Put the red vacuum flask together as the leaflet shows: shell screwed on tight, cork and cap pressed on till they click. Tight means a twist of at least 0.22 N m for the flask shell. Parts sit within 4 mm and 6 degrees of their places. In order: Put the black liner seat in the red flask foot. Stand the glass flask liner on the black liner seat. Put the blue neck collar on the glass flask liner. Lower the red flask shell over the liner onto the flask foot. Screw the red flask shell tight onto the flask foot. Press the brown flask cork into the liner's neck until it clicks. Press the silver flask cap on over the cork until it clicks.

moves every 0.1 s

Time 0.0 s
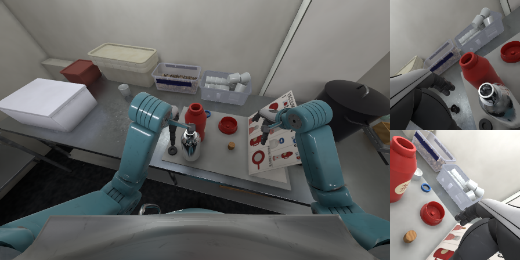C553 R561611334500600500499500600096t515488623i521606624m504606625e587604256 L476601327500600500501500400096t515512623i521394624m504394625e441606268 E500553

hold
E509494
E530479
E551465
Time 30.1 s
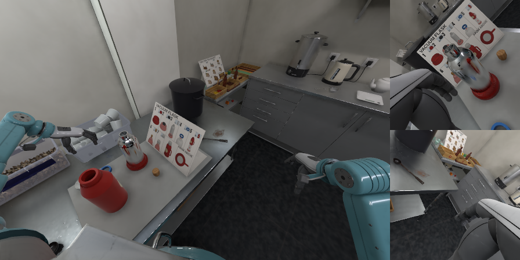C543 R585614312500600500525500597096t515488623i521606624m504606625e590607230 L362625354500600501426500433072t515497624i521410625m504410625e375572278 E514543

hold
hold
hold
R500502500 L500502500
R500506500e501506500 L500506500e501507500
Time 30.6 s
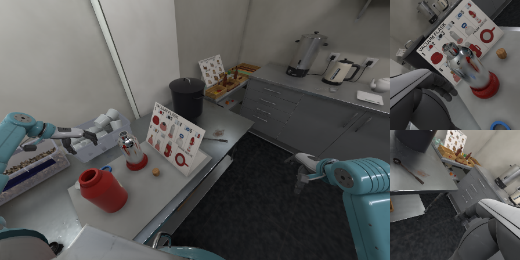C543 R585615312500600500525500597096t515488623i521606624m504606625e590607230 L362626354500600500426500433072t515497624i521410625m504410625e376572278 E514543

R500512500e502512501 L501512500e501515501
R500518500e503518501 L501518500e502522501
R500523500e502521499 L500523501e503525502
R500527500e501522498 L500526500e503526503
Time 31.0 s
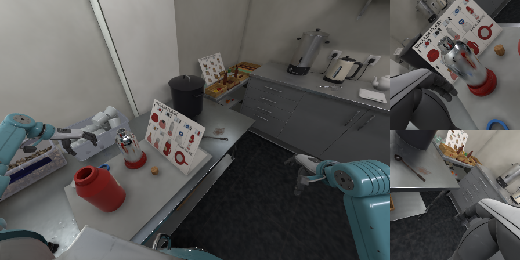C543 R584615311500600500525500597096t515488623i521606624m504606625e591608228 L362626353500600500426500433072t515497624i521410625m504410625e376575278 E514543

R500525500e501521498 L500525500e502525502
R500522500e502521500 L500522500499500500500e501523501
R500521500e502521502 L500520500e500523501
R500521500e502522502 L500520500e500524500
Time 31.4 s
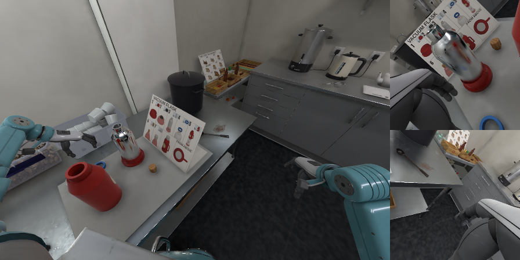C543 R584616309500600500525500597096t515488623i521606624m504606625e591608226 L362627351500600500426500433072t515497624i521410625m504410625e376576277 E514543

R500522500e501522501 L500523500e501525500
R500522500e501522501 L500523500e501524500
R500521500e502521502 L500521500e500524500
R500521500e503521502 L500521500e500524500
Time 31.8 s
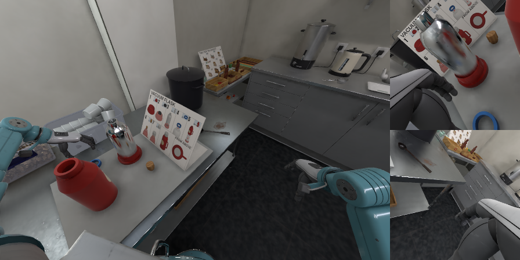C543 R583616307500600500525500597096t515488623i521606624m504606625e591607224 L361627349500600500426499433072t515497624i521410625m504410625e376576274 E514543

R500521500e502521502 L500521500e501525500
R500521500e502521502 L500521500e501525500
R500521500e502521501 L500521500e501525500
R500519500e503521502 L500520500e501524500
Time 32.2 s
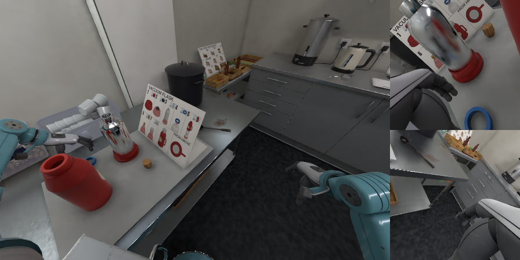C543 R582616304500600500525500597096t515488623i521606624m504606625e591607221 L360627346500600500426500433072t515497624i521410625m504410625e376577272 E514543

R500514500e504520505 L500515500e500523499
R500508500e504513505 L500508500e500516499
L500502500501500500500
hold
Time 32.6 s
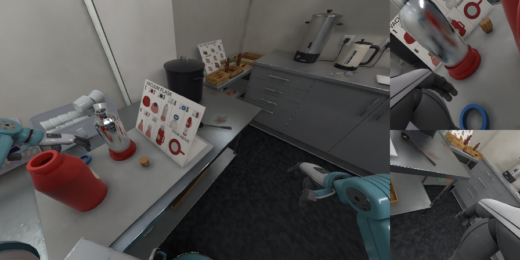C543 R582613302500600500525500597096t515488623i521606624m504606625e592606221 L360625344500600500426500433072t515497624i521410625m504410625e375578269 E514543

hold
hold
hold
hold
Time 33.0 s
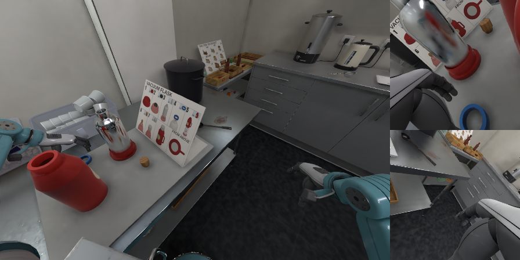C543 R582614302500600500525500597096t515488623i521606624m504606625e592606221 L360625344500600500426500433072t515497624i521410625m504410625e375578269 E514543

Le494491497
Le489483494
Le488480494
Le489480496
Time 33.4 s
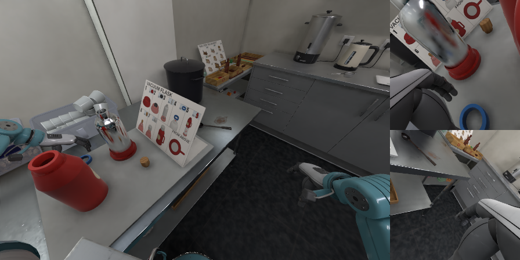C543 R582614302500600500525500597096t515488623i521606624m504606625e592606221 L360625344500600500426500433072t515497624i521410625m504410625e371572268 E514543

Le490480497
hold
hold
Le499497500
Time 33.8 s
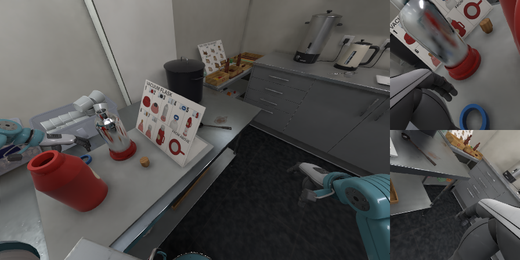C543 R582614302500600500525500597096t515488623i521606624m504606625e592606221 L360625344500600500426500433072t515497624i521410625m504410625e369567267 E514543

hold
hold
L500510500
L499519500499500499500
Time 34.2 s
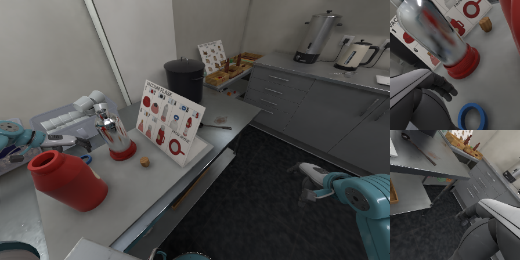C543 R582614302500600500525500597096t515488623i521606624m504606625e592606221 L360628344500600500426500433072t515497624i521410625m504410625e369567267 E514543

R500500500 L499523500
L500521500
L500517500
L500511500
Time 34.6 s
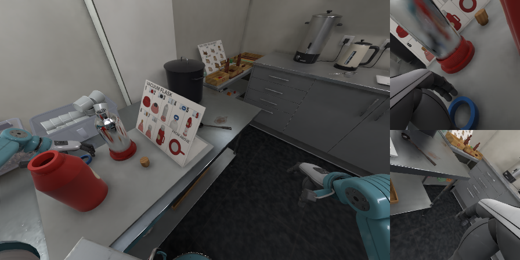C543 R582614302500600500525500597096t515488623i521606624m504606625e592606221 L360636344501600500426500433072t515497624i521410625m504410625e372572270 E514543

L500506500
L500504500
hold
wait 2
Lt500495500i500504500m500505500
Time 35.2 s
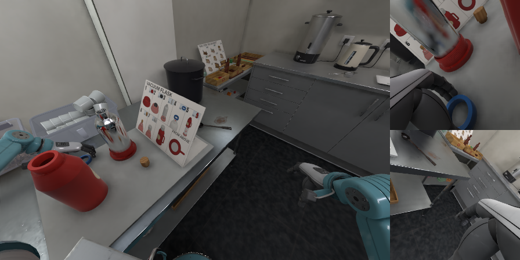C543 R582614302500600500525500597096t515488623i521606624m504606625e592606221 L360637344501600500426500433072t515497624i521410625m504410625e373573271 E514543

hold
Lt500495500i500504500m500505500
Lt500495500i500504500m500505500
Lt500495500i500505500m500505500
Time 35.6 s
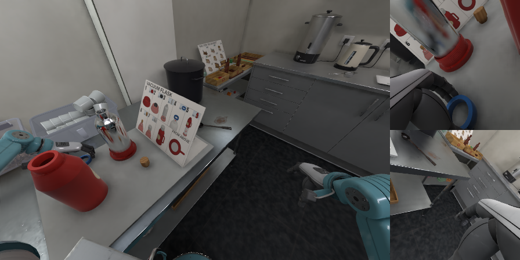C543 R582614302500600500525500597096t515488623i521606624m504606625e592606221 L360637344501600500426500433061t515491624i521414625m504416626e373573271 E514543

Lm500505500
Lt500501500i500505500m501500500
Li500505500
Lt500499500i501500500m500501500
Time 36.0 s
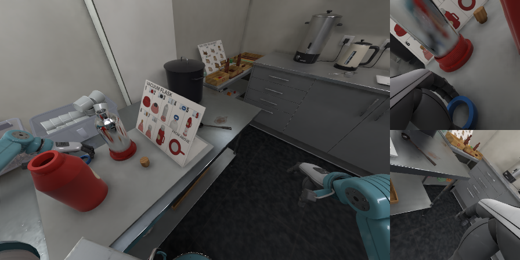C543 R582614302500600500525500597096t515488623i521606624m504606625e592606221 L360637344501600500426500433059t515492624i521419626m505417626e373573271 E514543

Lt500490499i500503499m500504499
Lt501481499i500508499m500506499
Lt501478498i499512499m500508499
hold
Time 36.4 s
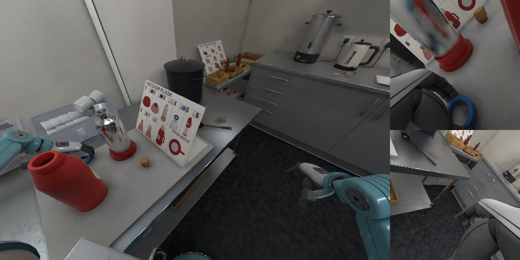C543 R582614302500600500525500597096t515488623i521606624m504606625e592606221 L360637344501600500426500433055t516488625i521419625m504418626e373573271 E514543

Lt501479497i499514498m500510498
hold
hold
hold
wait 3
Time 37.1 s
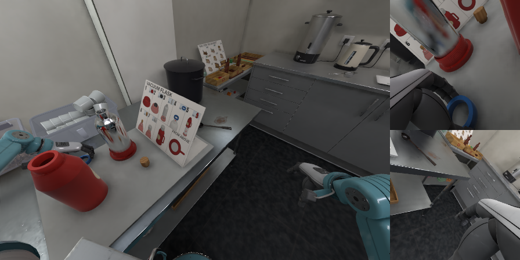C543 R582614302500600500525500597096t515488623i521606624m504606625e592606221 L360637344501600500426500433054t516489625i521420625m504419625e373573271 E514543

L500494500
L500483500
L500468501
L501453501500499500500
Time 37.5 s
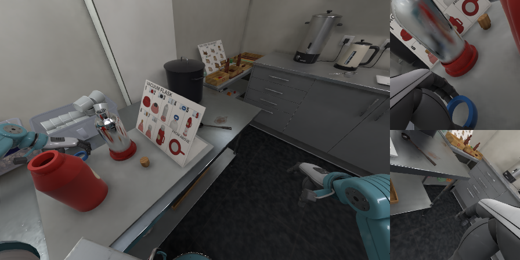C543 R582614302500600500525500597096t515488623i521606624m504606625e592606221 L360627344500600500426500432054t516489625i521420625m504419625e370569269 E514543

L504444502
L507441502
L510441504
L513442506
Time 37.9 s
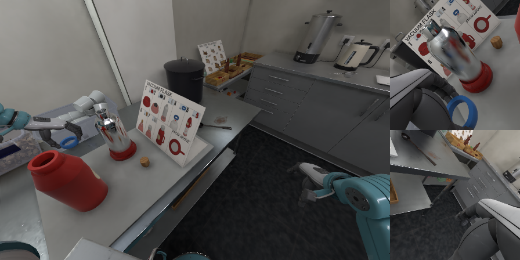C543 R582614302500600500525500597096t515488623i521606624m504606625e592606221 L362605345500600500427500432054t516489625i521420625m504419625e366558265 E514543

L517444508
L522446509500499500500t499479497i500512499
L528449511
L533453514
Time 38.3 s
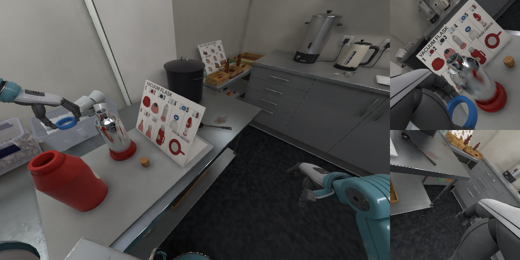C543 R582614302500600500525500597096t515488623i521606624m504606625e592606221 L372582349500600500427500431054t515489624i521420625m504419625e365549268 E514543

L539459515500499499500
L545466516500498499500
L547479517500498500500e506468511
L548493518500498500500
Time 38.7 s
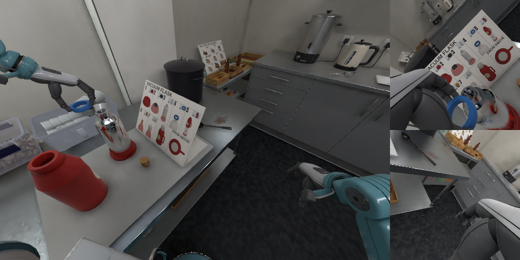C543 R582614302500600500525500597096t515488623i521606624m504606625e592606221 L393567357499600499429499429054t515489624i521420625m504419625e367533272 E514543

L539506515500498499500
L522513509
L508513503501499499500
L501507501
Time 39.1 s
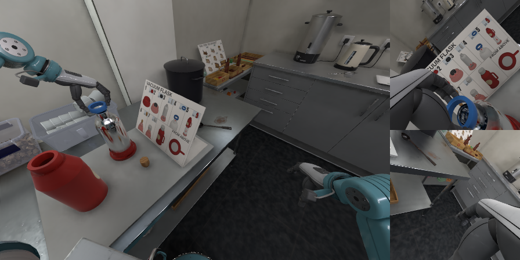C543 R582614302500600500525500597096t515488623i521606624m504606625e592606221 L402571360500600499431500428054t515489624i521420625m504419625e369528276 E514543

hold
Lt502479497
L500500500
L501501500
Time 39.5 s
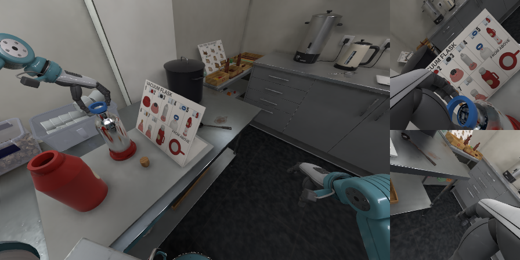C543 R582614302500600500525500597096t515488623i521606624m504606625e592606221 L402571360501600500431500428054t515489624i521420625m504419625e369529276 E514543

L503503499
L503507499
L502512500
L501515500
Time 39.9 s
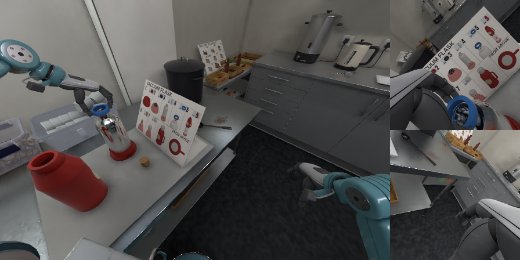C543 R582614302500600500525500597096t515488623i521606624m504606625e592606221 L403575360500600500431500428054t516489624i521420625m504419625e369530276 E514543

L500516500
L500514500
L500510500
L500505500
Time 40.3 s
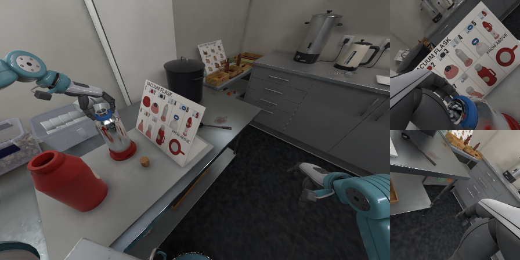C543 R582614302500600500525500597096t515488623i521606624m504606625e592606221 L403580360500600500431500428054t516489624i521420625m504419625e368531275 E514543

L500502500
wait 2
L500500500t500489499i499506499m501504499
L500499500t500501500i500501500m500501500
Li500499500m500499500
L500497500t500501500i500498500m500498500
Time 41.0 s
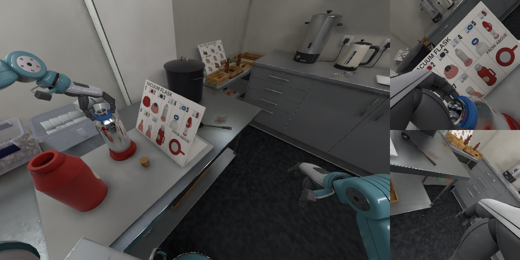C543 R582614302500600500525500597096t515488623i521606624m504606625e592606221 L403580360500600500431500428058t516491624i521419625m504418625e368531275 E514543

L500489500t500501500i500497500m500497500
L499480497t500502500i500497500m500497500
L497473484500498500500t500508500i500492500m500492500
L495471469500496500500t500510500i500489500m500490500
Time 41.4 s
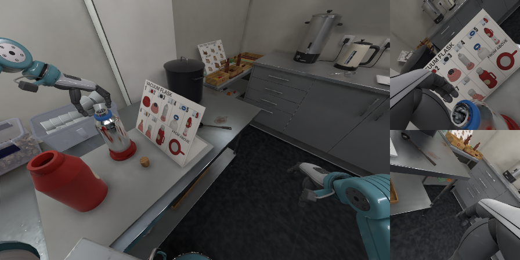C543 R582614302500600500525500597096t515488623i521606624m504606625e592606221 L402571355501600500432500427068t515495625i521412625m504412625e367533273 E514543

L493475456500495500500
L491483449500495501500e498563482
L488492445500495501500m500498500e504558481
L486499443499494500500
